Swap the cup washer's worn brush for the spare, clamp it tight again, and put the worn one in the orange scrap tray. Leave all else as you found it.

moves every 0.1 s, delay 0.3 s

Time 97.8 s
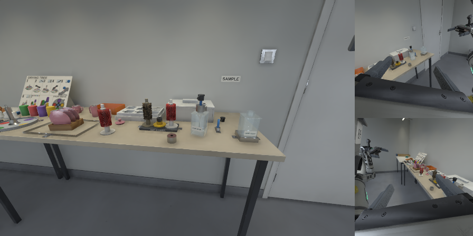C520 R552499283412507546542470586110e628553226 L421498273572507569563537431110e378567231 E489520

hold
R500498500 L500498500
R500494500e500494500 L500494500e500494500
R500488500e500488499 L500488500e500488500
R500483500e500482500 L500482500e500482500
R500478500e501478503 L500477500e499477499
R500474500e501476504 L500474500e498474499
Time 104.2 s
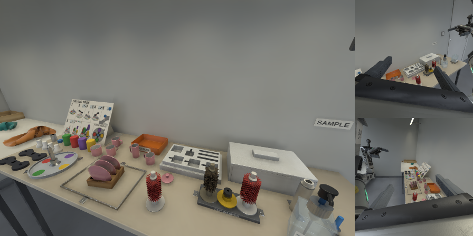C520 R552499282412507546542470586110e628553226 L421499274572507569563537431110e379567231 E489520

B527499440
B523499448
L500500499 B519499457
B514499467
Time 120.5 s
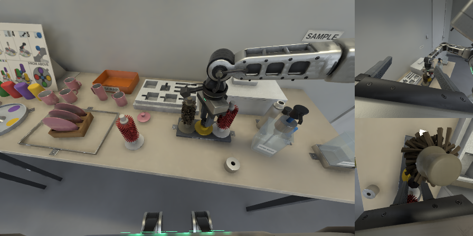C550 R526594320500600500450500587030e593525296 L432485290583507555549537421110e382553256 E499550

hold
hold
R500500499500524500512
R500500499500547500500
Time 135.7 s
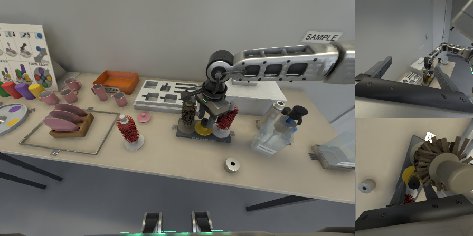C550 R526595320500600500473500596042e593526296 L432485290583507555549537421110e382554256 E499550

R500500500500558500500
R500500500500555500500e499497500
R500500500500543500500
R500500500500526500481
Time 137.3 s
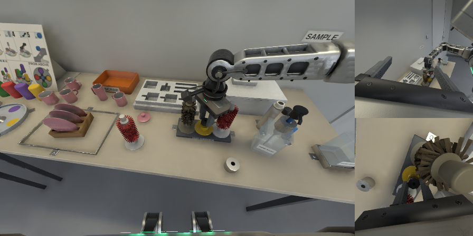C550 R527595320500600500434500575031e593525296 L432485290583507555549537421110e382553256 E499550

hold
R500500499500524500511
R500500499500547500500e500498500
R500500500500557500500
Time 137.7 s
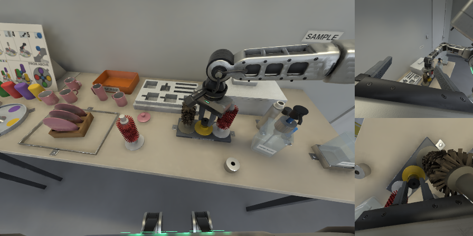C550 R526595320500600500427500569031e593525296 L432485290583507555549537421110e382553256 E499550

R500500501500557501500
R500500500500557501500e499498500
R500500500500558500500
R499500500500558500500
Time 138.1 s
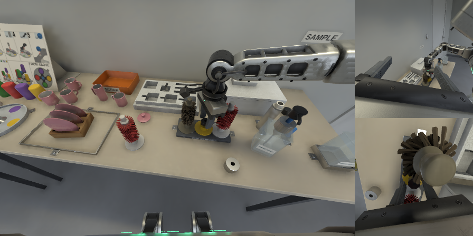C550 R526595320500600500493500600042e593526296 L432485290583507555549537421110e382553256 E499550

R500500500500555500500
R500500500500543500500
R500500500500526500481
R500500500500493500500
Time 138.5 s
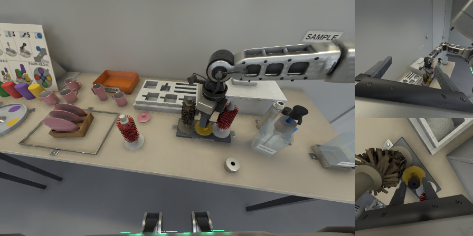C550 R526595320500600500569500572042e593525296 L432485290583507555549537421110e382553256 E499550

R500500500500461500500e500498500
R500500500500445500500
R500500500500443500500
R500500500500443500500
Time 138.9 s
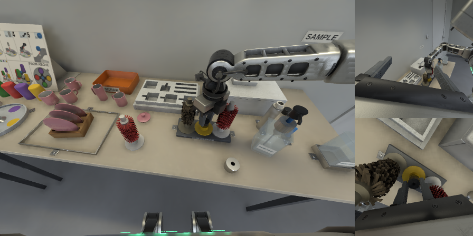C550 R526595320500600500566500575030e593525296 L432485290583507555549537421110e382553256 E499550

R500500500501442500490
R500500500501442500500e499497500
R500500499500445500500
R500500499501456500500
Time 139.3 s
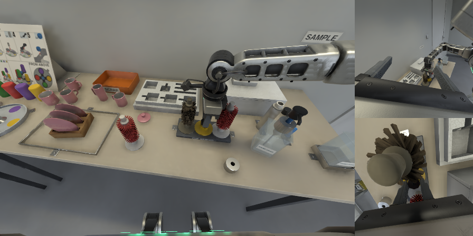C550 R527595320500600500488500599030e593526296 L432485290583507555549537421110e382554256 E499550

R500500499501474500512
R500500499500508500500
R500500500500539500500
R500500501500554500500
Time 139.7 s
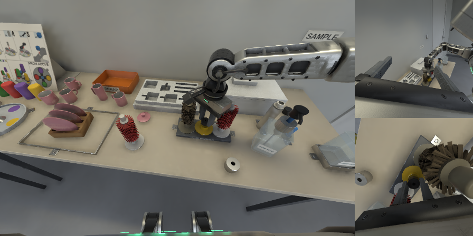C550 R527595320500600500433500574041e593525296 L432485290583507555549537421110e382553256 E499550

R500500501500557500500
R500500500500557501500e499496500
R500500500500557501500
R500500500500558500500
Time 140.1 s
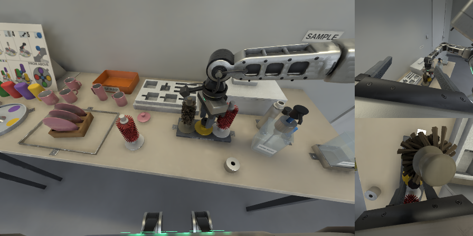C550 R526595320500600500493500600042e593525296 L432485290583507555549537421110e382553256 E499550

R500500500500556500500
R500500500500544500500
R500500500500526500481
R500500500500492500500
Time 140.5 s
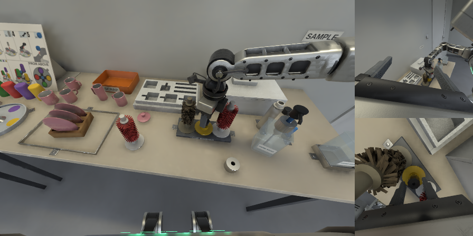C550 R526594320500600500575500566042e593524296 L432485290583507555549537421110e382553256 E499550

R500500500500461500500
R500500500500445500500
R500500500500442500500e500498500
R500501500500443500500
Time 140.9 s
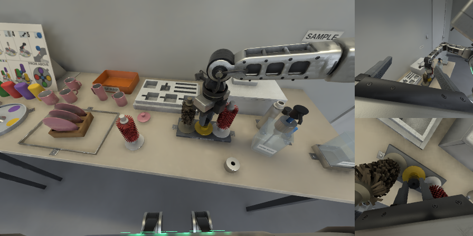C550 R526595320500600500566500575029e593525296 L432485290583507555549537421110e382553256 E499550

R500501500500443500490
R500501500500442500500
R500501499501444500500
R500501499501456500500
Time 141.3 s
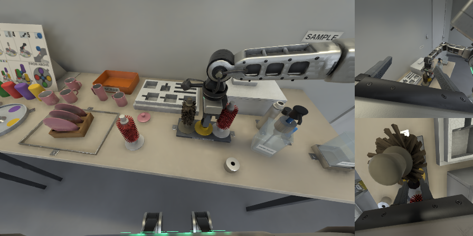C550 R526595320500600500489500599029e593525296 L432485290583507555549537421110e382553256 E499550

R500501499500474500513
R500501499500508500500e500498500
R500501499500539500500
R499499501500554500500
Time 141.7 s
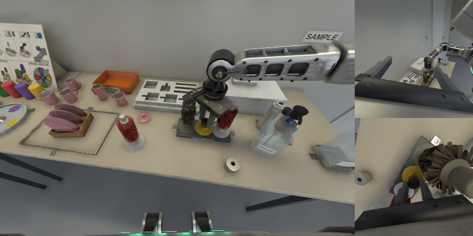C550 R526595320500600500432500574031e593526296 L432485290583507555549537421110e382553256 E499550

R499499501500557500500e500498500
R500500500500558500500
R500500500500557500500
R500500500500557500500
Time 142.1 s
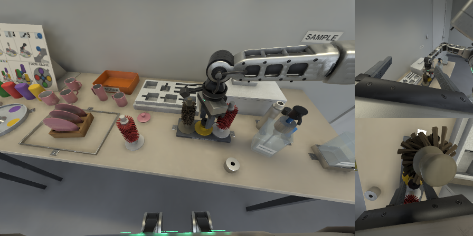C550 R526595320500600500493500600042e593525296 L432485290583507555549537421110e382553256 E499550

R500500500500555500500e500498500
R500500500500544500500
R500500500500526500481
R500500500500492500500
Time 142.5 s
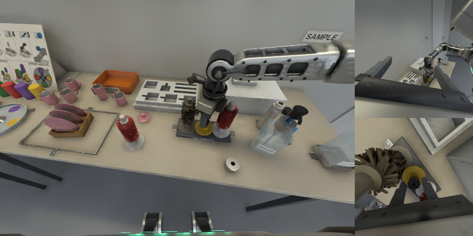C550 R526595320500600500569500572042e593525296 L432485290583507555549537421110e382553256 E499550

R500500500500461500500
R500500500500446500500
R500500500500443500500e500499500
R500500500500442500500
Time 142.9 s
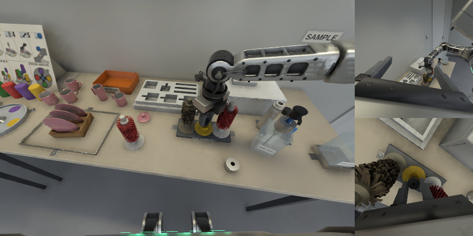C550 R526595320500600500566500575030e593525296 L432485290583507555549537421110e382553256 E499550

R499500500500442500490
R500500500500443500500
R500500499500445500500e499497500
R500500499500456500500
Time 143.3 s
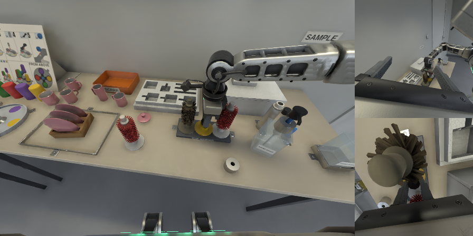C550 R527595320500600500488500599029e593526296 L432485290583507555549537421110e382554256 E499550

R500500499500474500513
R500500499500508500500
R500500500500539500500
R500500501500554500500
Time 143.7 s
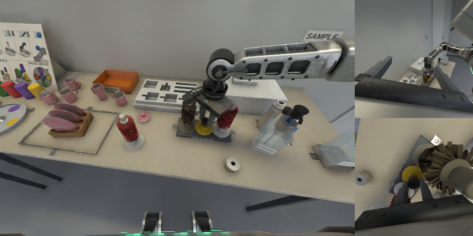C550 R526595320500600500433500574042e593524296 L432485290583507555549537421110e382553256 E499550

R500500501500557500500
R500500500500557500500
R500500500500557500500e500497500
R500500500500558500500
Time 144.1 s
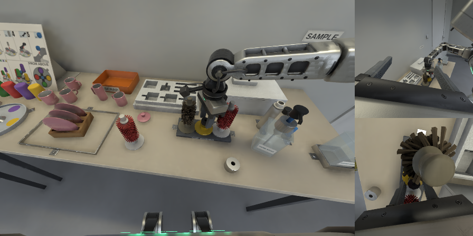C550 R526595320500600500493500600042e593525296 L432485290583507555549537421110e382553256 E499550

R500500500500555500500
R500501500500544500500
R500500500500526500473
R500500500500492500500
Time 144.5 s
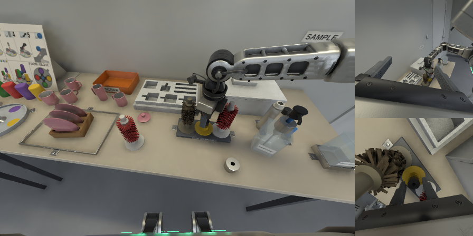C550 R526595320500600500569500572042e593525296 L432485290583507555549537421110e382553256 E499550

R500500500501461500500
R500500500501446500500e499497500
R500500500500443500500
R500500500500442500500
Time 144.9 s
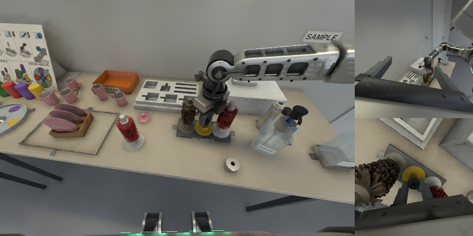C550 R526595320500600500566500575030e593525296 L432485290583507555549537421110e382553256 E499550

R500500500500442500500
R500500500500443500500
R500499500500446500500
R500497500500458500500e500497500
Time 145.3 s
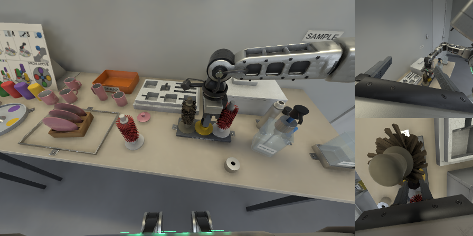C550 R526595320500600500488500599029e593525296 L432485290583507555549537421110e382553256 E499550

R500496500500473500500
R500497500500487500500
hold
R500499500
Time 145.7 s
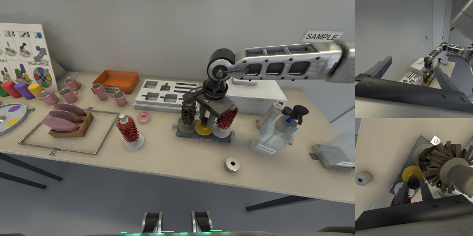C550 R526594320500600500433500574029e593525296 L432485290583507555549537421110e382553256 E499550

hold
hold
hold
R500495500
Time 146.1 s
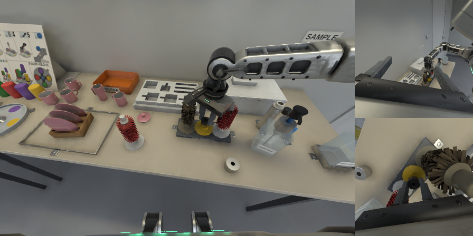C550 R526594320500600500430500572029e593525296 L432485290583507555549537421110e382553256 E499550

R500489500
R500480500
R500474500501500499500
R501466501503500499500
R503460502505499500500
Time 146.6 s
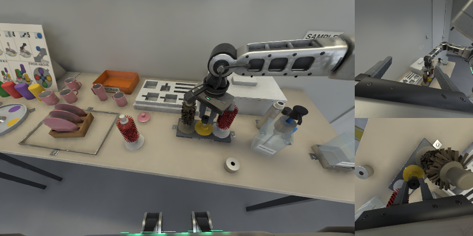C550 R526589320500600500430500572029e593523295 L432485290583507555549537421110e382553256 E499550

R508456503507499500500
R515457505509499500500e514478485
R526464507510499500500
R536473509510499499500
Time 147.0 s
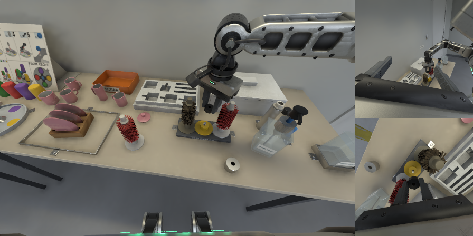C550 R528573321500600507430495571029e596515293 L432485290583507555549537421110e382553256 E499550

R541488511510499499500
R542500511509499499500
R539508509507499500500
R534510508505500500500
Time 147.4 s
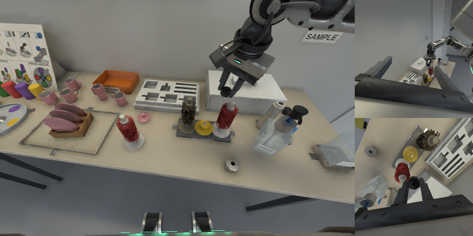C550 R542561325500598522428485568029e607511283 L432485290583507555549537421110e382553256 E499550

R524509506504500499500
R515506504 L501501501500500500460
R507503501 L505503503498498501460
L511506507496496501460
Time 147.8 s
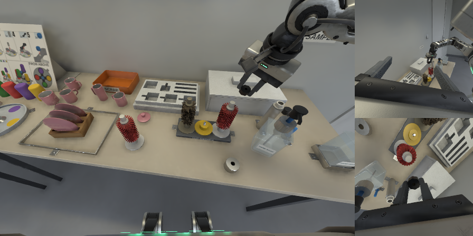C550 R556565329500595530428479566029e617517274 L432485290583507555549537421110e382553256 E499550

L522512512492493502474
L531517517489491503500
L537520520487489504500
L538522520486489504500e487468486
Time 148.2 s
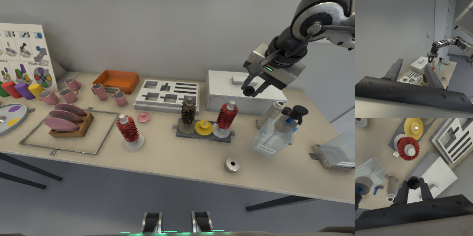C550 R558565329500595531428479566029e618517273 L437488293580512559553533422044e381552255 E499550

L537524518486488504500e494466500
L536524517486488504500e505473524
L538525516486488504500e516476542
R500501501 L539527515486488504500e523478548
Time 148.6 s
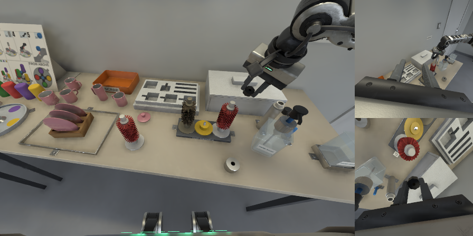C550 R557565329500595531428479566029e618517273 L452497302568529567564521426044e376540251 E499550

L539529512486488504500
Re500499500 L539531510486488505500e533478545
L539533508486488505500e536479542
L538534507486488504500
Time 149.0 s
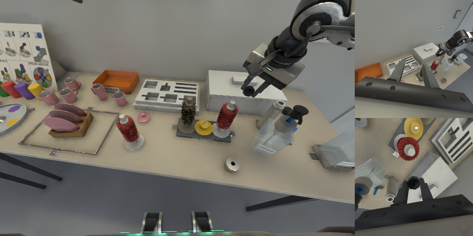C550 R557565329500595530428479566029e617517273 L468508308554547570575510435044e385531270 E499550

L538536504486488504500
L538538502486488504500
L539539500486488504500e546484524
L538541498486488504500e542482518
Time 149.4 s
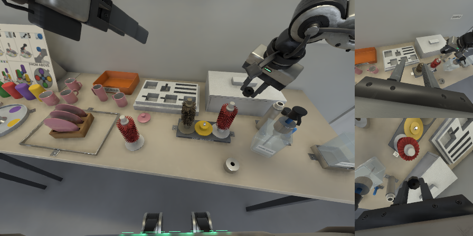C550 R557566329500595530428479566029e618517273 L487526312537566565586502449044e402524287 E499550

L537541497486488504500e543484515
L537541496486489504500e545490513
L537542496487489504500e548501512
L537542495488489503500e548510510
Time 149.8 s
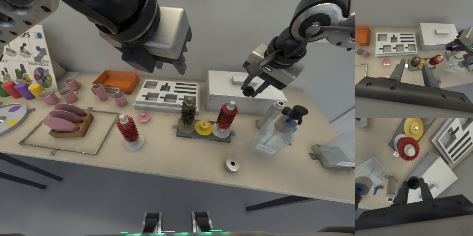C550 R557566329500595531428479566029e617517273 L501541312523579557593499464044e421518296 E499550

L534544496490490502500
L530546498494491502500
L524549500501493501500
L518552501506495499500
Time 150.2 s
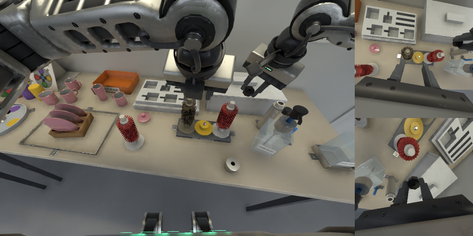C550 R557566329500595530428479566029e617517273 L517559310510589545598499480044e441520301 E499550

L511552503511497498500
L506550506515498498500
L504543510513500498500
L503536514508500498500
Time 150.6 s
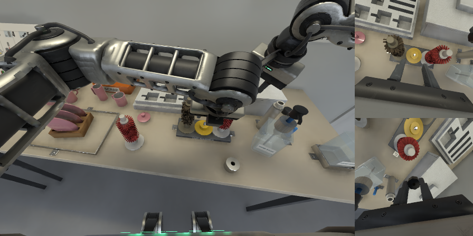C550 R557565329500595531428479566029e617517273 L525580311506585552599500488044e452530301 E499550

L502528517
L501522516
L501515513
L501511509
